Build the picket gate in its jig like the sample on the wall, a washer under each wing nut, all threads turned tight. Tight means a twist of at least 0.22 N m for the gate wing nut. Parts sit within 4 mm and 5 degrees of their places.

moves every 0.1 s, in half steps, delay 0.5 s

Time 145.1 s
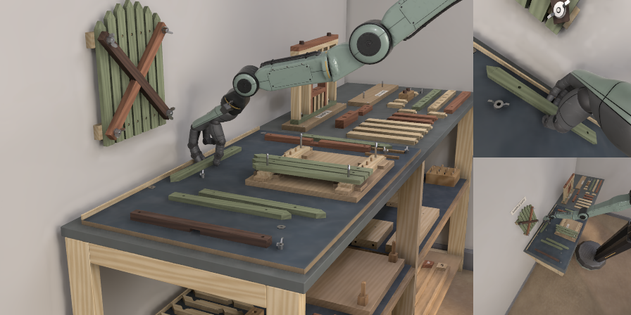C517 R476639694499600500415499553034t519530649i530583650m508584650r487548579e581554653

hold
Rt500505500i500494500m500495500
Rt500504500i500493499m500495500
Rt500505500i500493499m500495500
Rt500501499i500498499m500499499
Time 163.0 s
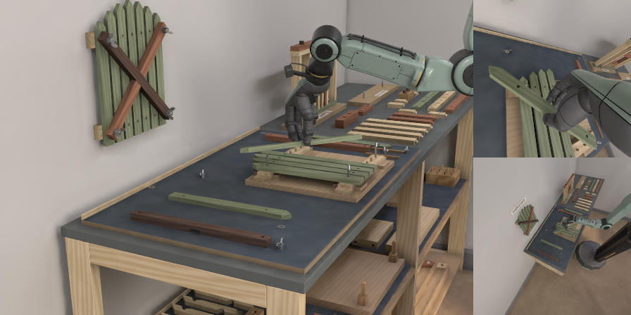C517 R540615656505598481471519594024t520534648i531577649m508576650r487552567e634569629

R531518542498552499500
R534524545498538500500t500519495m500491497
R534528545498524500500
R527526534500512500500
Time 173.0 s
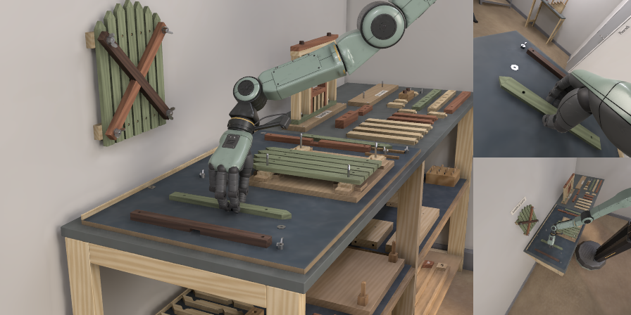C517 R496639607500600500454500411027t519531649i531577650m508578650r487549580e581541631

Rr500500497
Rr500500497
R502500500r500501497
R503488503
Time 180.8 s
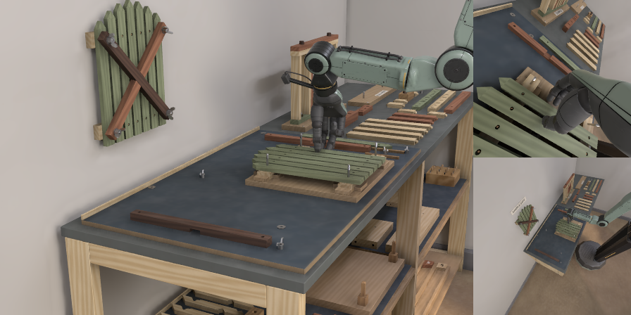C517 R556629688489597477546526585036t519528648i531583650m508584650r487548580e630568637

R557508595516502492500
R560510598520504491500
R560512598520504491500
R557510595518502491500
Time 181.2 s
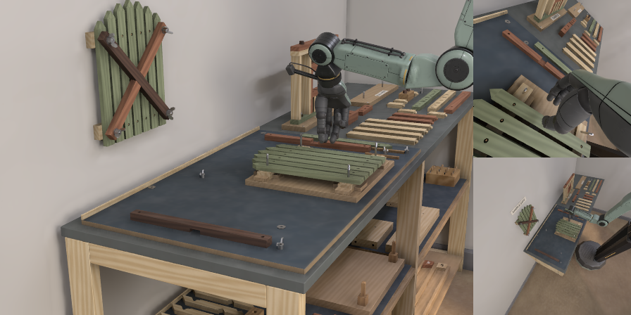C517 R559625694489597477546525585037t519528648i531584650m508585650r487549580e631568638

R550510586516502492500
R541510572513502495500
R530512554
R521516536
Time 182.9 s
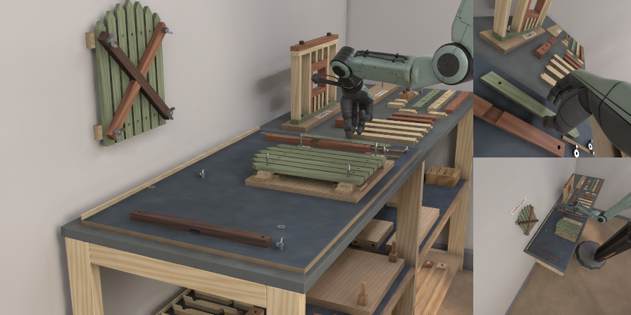C517 R586633739500600500551500586037t519528648i531584650m508585650r487549580e633567648

hold
hold
Rt500503500i500497500m500496500
Rt500504500i500496500m500495500
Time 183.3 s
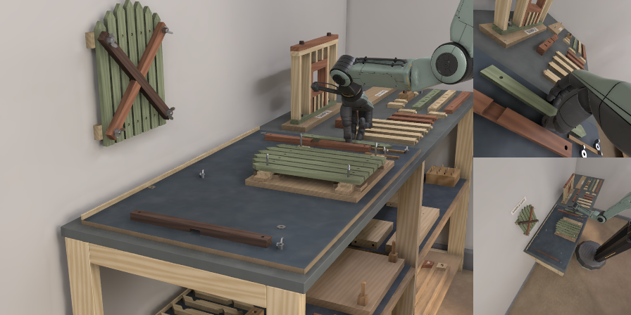C517 R586639739500600500551500586037t519528648i531584650m508585650r487549580e632567649

Ri500495500
Rt500504500i500495500m500494500
Rt500504500i500495500m500495500
Rt501505500i500495500m500495500
Rt501502500i500495500m500494500
Rt501505499i500499499m500498499
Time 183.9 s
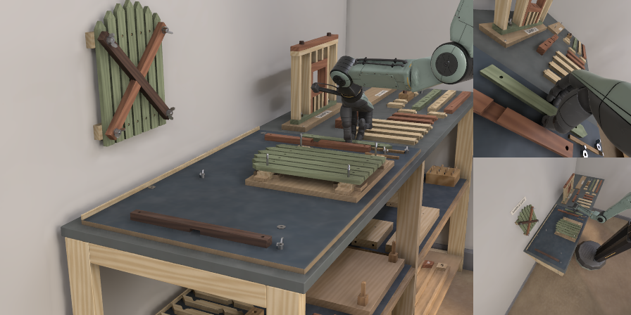C517 R586639739500600500551500586034t519530649i531582650m508583650r487549580e632567649

Rt501512497i499496499m500496498r500500497
Rt502520494i499493497m499493496r500500496
Rt502521494m499492496
Ri499491497m499491496r500500497
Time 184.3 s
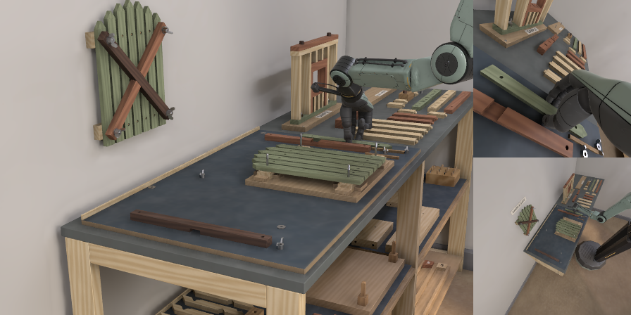C517 R585639739499600500551500586027t519531649i531577650m508577650r487549580e632567649

Rr500500497
Rm500491497r500500497
Rr500500497
R500490500r500501497
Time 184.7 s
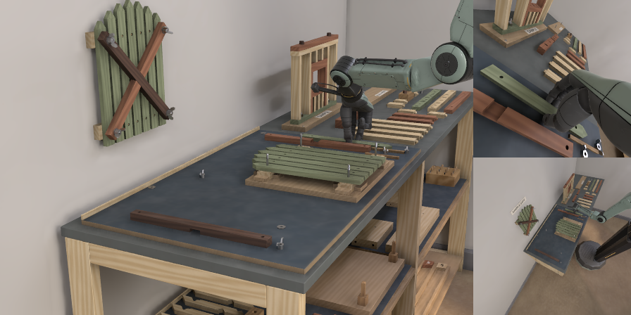C517 R585639739499600500551501586024t519532649i531576650m508576650r487549577e632567649

R500470500
R500452500502494500500r500501497
R500440500501482498500
R500440500501468498500
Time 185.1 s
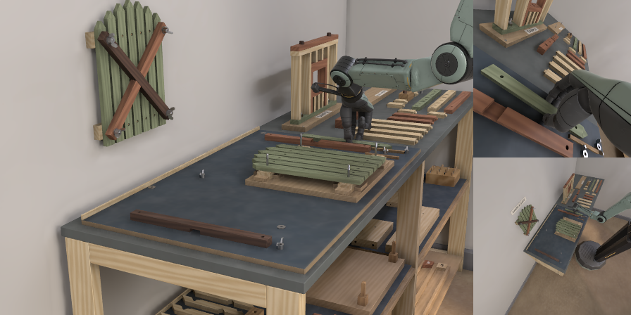C517 R585639739499600500551501586024t519533648i531576649m508576650r487549573e632567649

R500448500502452500500r500501498
R499458496502444500500
R498462492502442501500
R495466489502440501500
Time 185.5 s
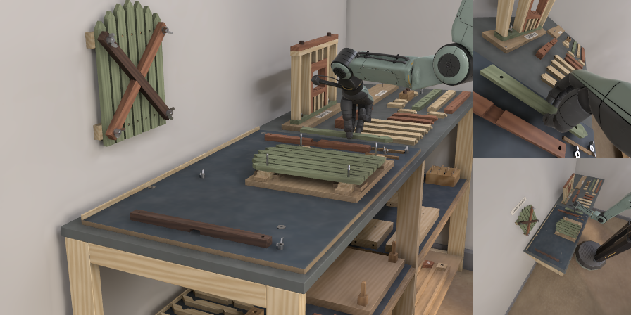C517 R585632739500600500548500588024t519533648i531576650m508576650r487550570e633567647

R491470482502440501500
R488478476502442501500
R487484474502442501500
R487488472500442502500
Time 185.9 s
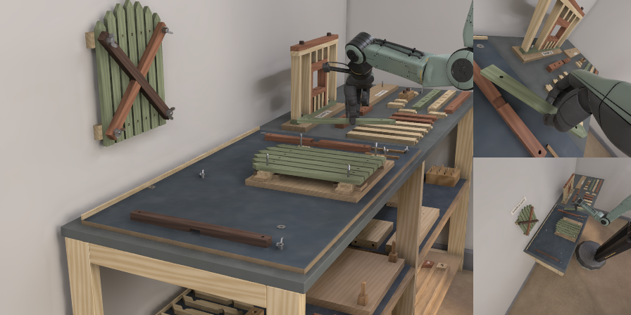C517 R585621738500600502513498599024t519533648i531576650m508576650r487551568e640569642

R486490470500442502500
R486496470500440502500
R484498471500440502500
R484498471500440502500
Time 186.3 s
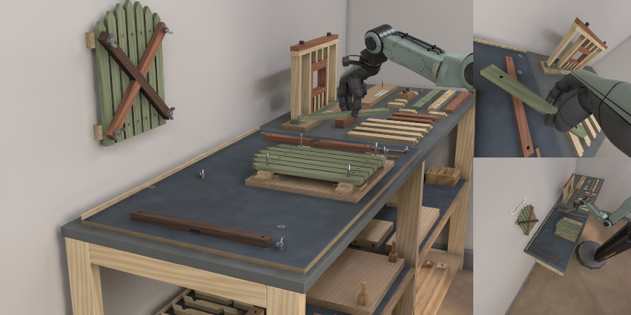C517 R583615734499600503468496595024t519533648i531576650m508576650r487551567e646570636

R485500473500442502500
R485502473499442502500
R484502471499440502500
R484502471499440502500
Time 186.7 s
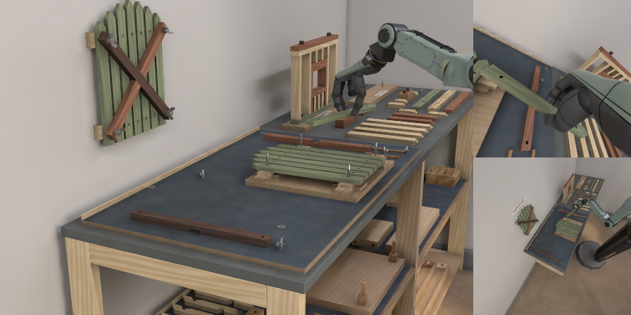C517 R580613728496600504430495571024t519533648i531576650m508576650r487551567e649571633

R486502470496440501500
R486502470496440501500
R484502471496442501500
R484502469496442501500
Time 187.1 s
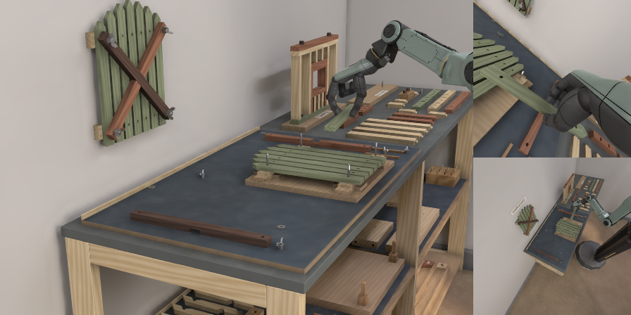C517 R576613721493600503406493534024t519533648i531576650m508576650r487551567e648570637

R484502469496440501500
R482502469496440501500
R482502467498440500500
R481504466498440500500
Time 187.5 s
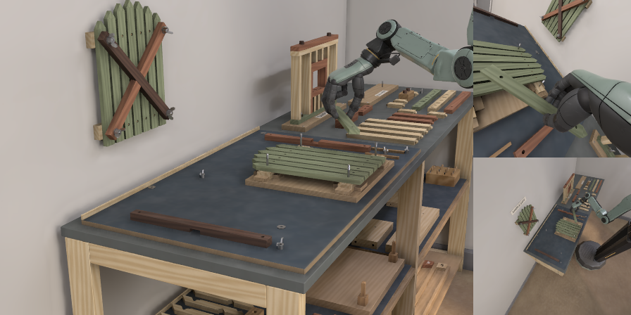C517 R573613715491600499401491489024t519533648i531576650m508576650r487551567e644569645

R481504464496442501500
R478504460496448499500
R474508455498456499500
R477514458498470499500
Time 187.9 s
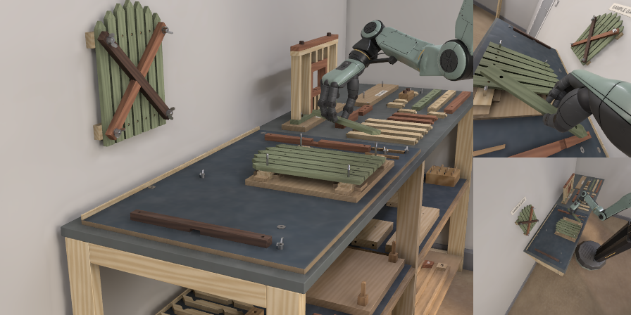C517 R569613708491599494416490447024t519533648i531576650m508576650r487551567e638566655

R484518467
R491516480
R498508490
hold
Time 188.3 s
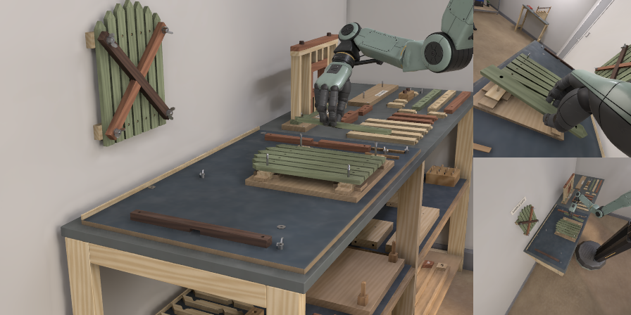C517 R564615699494599490445488418024t519533648i531576650m508576650r487551567e630562662

hold
R500504502500498502500
R500508502
R500508502500498500500
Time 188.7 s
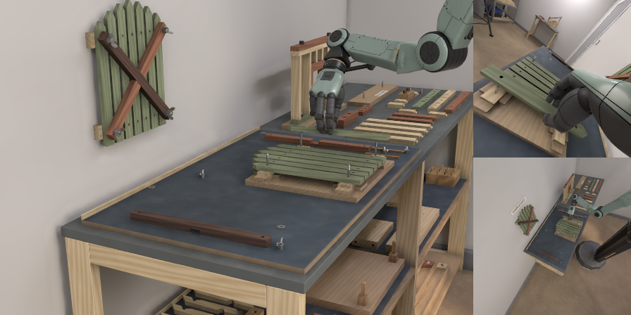C517 R561618693496599489452488413024t519533648i531576650m508576650r487551567e626561661

R500506502
R500506500
R500506500
R500506500
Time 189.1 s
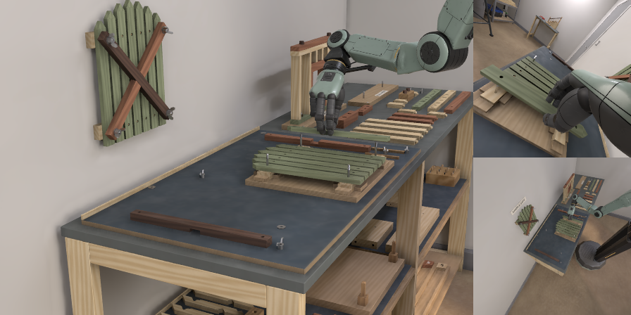C517 R561619693495599489453488412024t519533648i531576650m508576650r487551567e626561661

R500506500
R500506500
R500502500
Rt501519495i498490497r500501500
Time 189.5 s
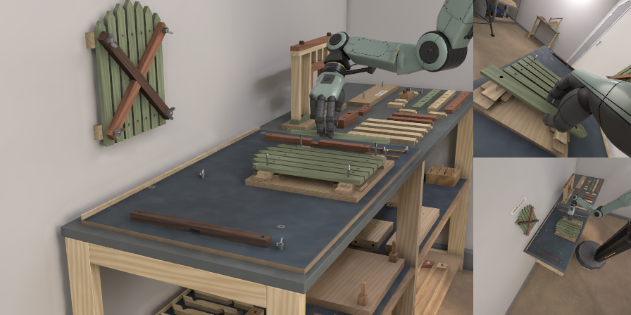C517 R561620694495599489454488412024t519533648i531576650m508576650r487551567e626561662

hold
hold
R500502500
R500506500
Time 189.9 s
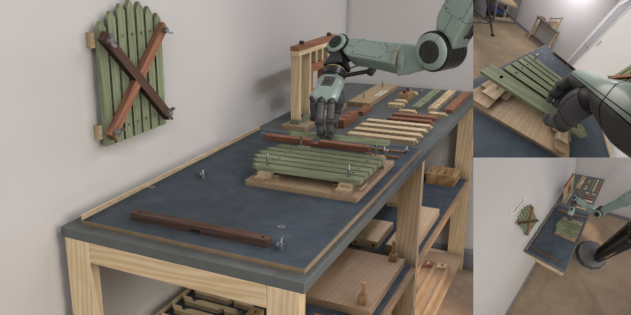C517 R561622694495599489454488412024t519533648i531576650m508576650r487551567e626561662

R500508500
R500506500502500500500
R498506499
R497506497
R500504500
hold
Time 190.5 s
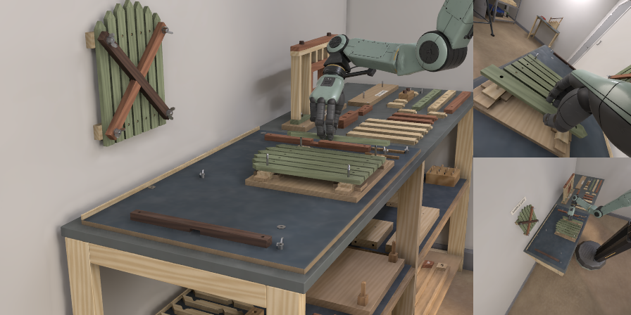C517 R561622694495599489454488412024t519533648i530576649m508576650r487552567e626561662

R500502502
R501502504
R500502502
R500504500
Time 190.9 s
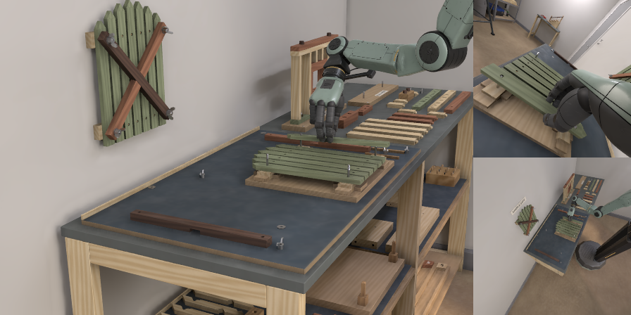C517 R561624693495599489454489412023t519533648i530576649m508576650r487552567e626561661

R500504500
R500504500
hold
hold
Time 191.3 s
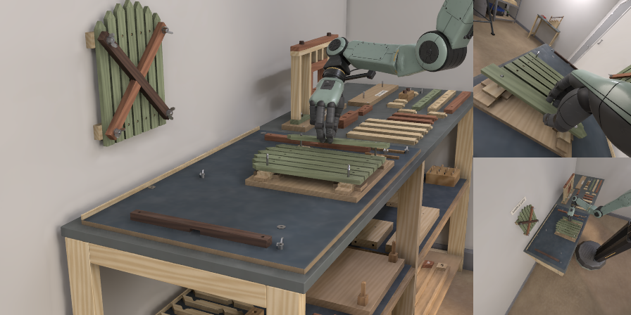C517 R561624694495599489454488412023t519533648i530576650m508576650r487552567e626561662

hold
R500504500
R500508500500500502500
R500510500
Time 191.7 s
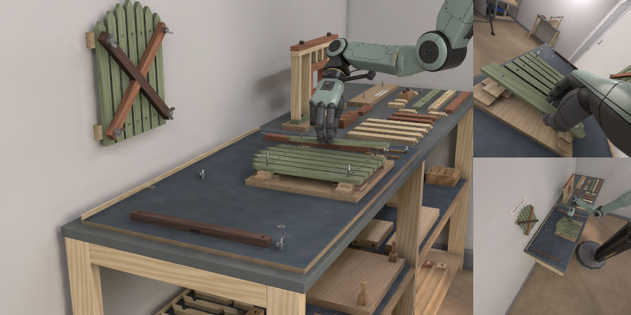C517 R561625694495599489454488412023t519533648i530576650m508576650r487552567e626561662

R500512500
R500512500498500500500
R500510500
R500506500
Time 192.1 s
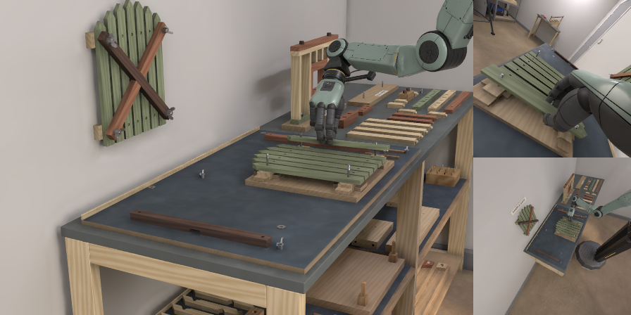C517 R561626694495599489454488412023t519533648i530576650m508576650r487552567e626561662

R500504500500500502500
R500502500
hold
Rt500514497i499493498m500492497
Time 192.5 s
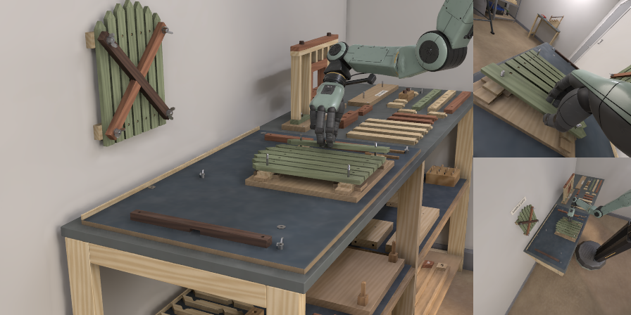C517 R561628693494599489454488412023t519533648i530576650m508576650r487552567e626561662

Rt500505499i500498499m500497499
Rt500499500i500501500m500501500
hold
Rt500499500i500501500m500501500
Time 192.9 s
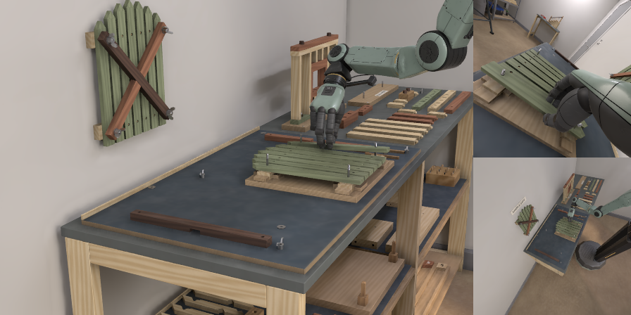C517 R561628693494599489454487412024t519533648i530576650m508576650r487552567e626561662

Ri500501500m500501500
Rt500497500i500503500m500503500
Rt500495500i500505500m500508500r500499503
Rt500497500m500506500r500499506
Rm500506500r500499506
Rm500501499r500499507
Rm500499499r500499506
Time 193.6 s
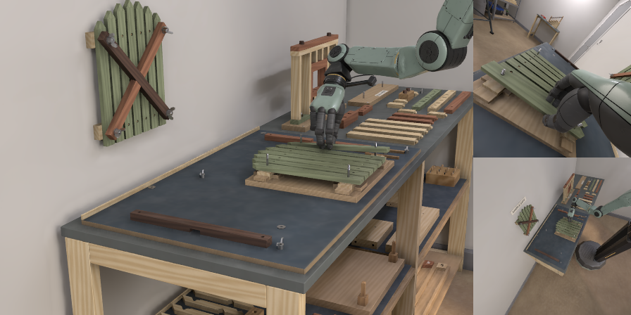C517 R561629694494599489454487412028t519531649i531578650m508578650r487552567e626561662

Rm500499500r500498505
hold
Rr500499502
R500496500r500500501
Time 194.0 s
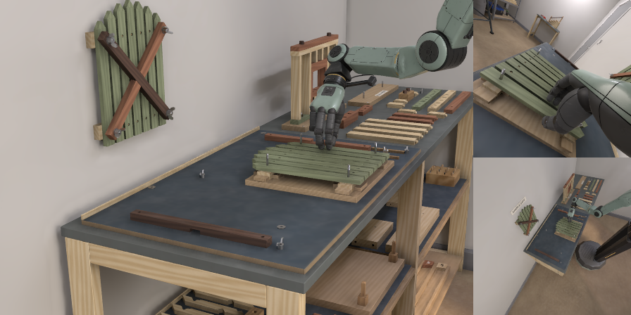C517 R561629694494599489454487412037t519528649i531583650m508585650r487550573e626561662

R501482506
R501470514500502500500
R500474527500516500500
R502486533501532498500
R503496530501546498500
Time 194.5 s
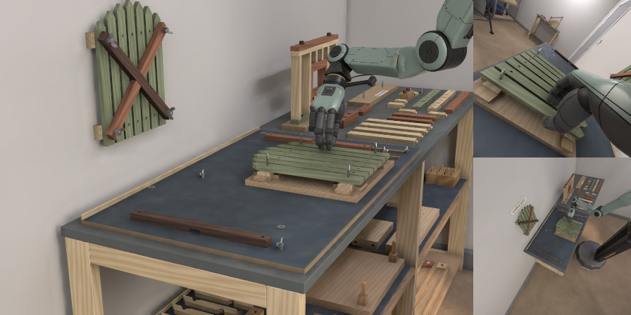C517 R561629694494599489454487412037t519528649i531583650m508584650r487548579e626561662

R502502526502554500500
R503504522502556500500
R502504518502556500500
R500504518501556498500
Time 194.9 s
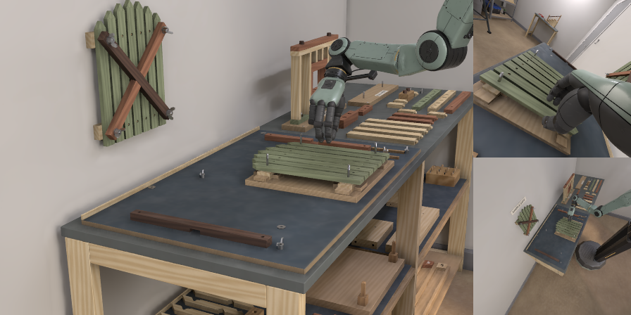C517 R561624697493599489449487415037t519528649i531583650m508584650r487548580e627561663

R500504518501558498500
R500504518501558498500
R502504516502556500500
R502502516504556499500
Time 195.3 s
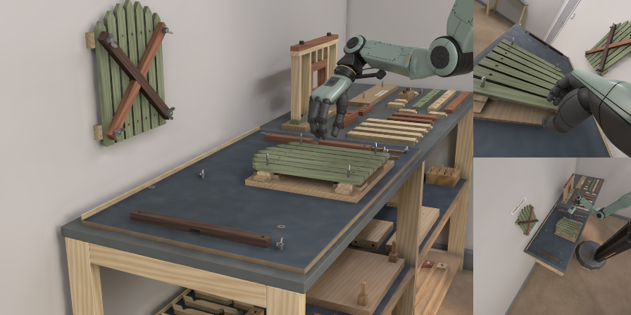C517 R562624703491599493421489440037t519528649i531583650m508584650r487548580e634565657

R500504516501556498500
R500504516501556498500
R500504518501556498500
R500502516501556498500
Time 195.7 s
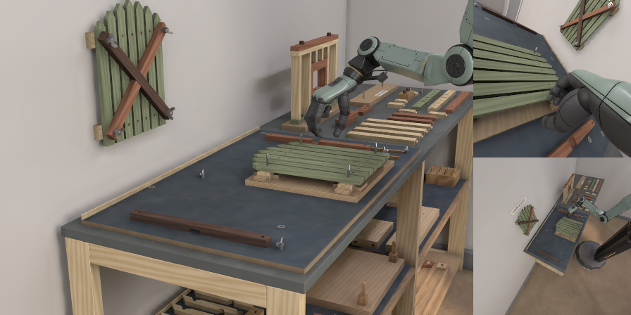C517 R562624708491600497403491479037t519528649i531583650m508584650r487548580e640568647

R500502516501554498500
R500502516501552498500
R500504516500552498500
R500504516500552498500
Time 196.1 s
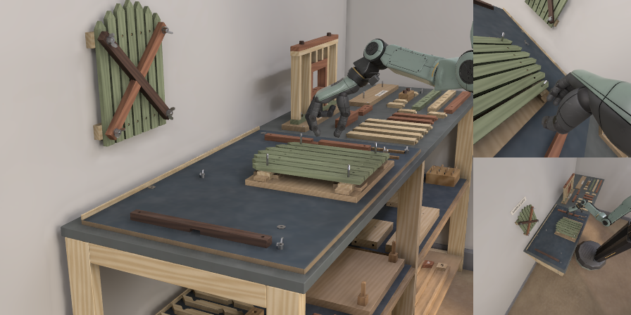C517 R562625712493600501403493522037t519528649i531583650m508584650r487548580e645570638

R500502516500552498500
R500502516500552498500
R500504516500552498500
R500504516500554498500
